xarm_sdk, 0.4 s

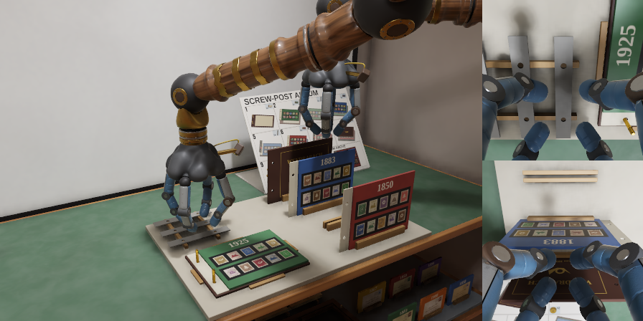R 645 -192 232, 0 0 -100, 71 70 0, 28, tips 0 -24 179, 24 0 179, 0 24 179, -24 0 179. L 662 159 72, 0 0 -100, -71 -70 0, 53, tips 0 37 179, 35 0 179, 0 -35 179, -35 0 179. Base. Camera -116 474 506, 82 -45 -34, -49 -87 -2
right.set_servo_cartesian([644.7, -192.2, 231.9, 179.9, 0.0, 134.4])
right.set_gripper_position(122)
right.move_thumb(0.0, -23.5, 178.9)
right.move_index(24.1, 0.2, 178.7)
right.move_middle(-0.3, 24.2, 178.7)
right.move_ring(-23.7, 0.2, 178.7)
left.set_servo_cartesian([662.3, 159.1, 71.7, 179.9, 0.0, -45.2])
left.set_gripper_position(229)
left.move_thumb(0.0, 37.2, 178.7)
left.move_index(34.6, -0.1, 178.6)
left.move_middle(0.0, -35.1, 178.7)
left.move_ring(-34.8, 0.2, 178.6)
base.move(0.0, 0.0, 0.0)

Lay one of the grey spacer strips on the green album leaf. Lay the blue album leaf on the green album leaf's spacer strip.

right.set_servo_cartesian([644.9, -192.1, 183.3, 180.0, 0.4, 134.9])
right.set_gripper_position(121)
right.move_thumb(0.0, -24.1, 178.6)
right.move_index(24.0, 0.2, 178.5)
right.move_middle(-0.2, 24.4, 178.7)
right.move_ring(-24.0, 0.5, 178.7)
left.set_servo_cartesian([661.1, 159.5, 45.1, 179.9, 0.0, -45.2])
left.set_gripper_position(228)
left.move_thumb(0.0, 36.7, 178.6)
left.move_index(35.7, -0.1, 178.7)
left.move_middle(0.0, -36.1, 178.7)
left.move_ring(-35.8, 0.2, 178.6)
base.move(0.0, -0.2, 0.0)
